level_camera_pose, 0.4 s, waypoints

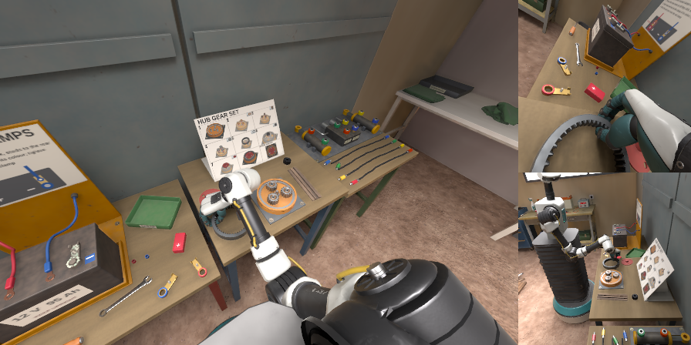R -136 634 358, -7 100 -1, -99 -7 -15, 8, tips 16 35 124, 24 57 125, 7 58 125, -10 40 62, -21 40 56. Base. Camera 648, 3 72 69, 100 -4 0
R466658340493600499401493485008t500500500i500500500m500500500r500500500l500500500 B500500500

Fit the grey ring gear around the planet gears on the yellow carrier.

R466657340489599498402489485000t503527488i497486494m499486492r500500496l500500498
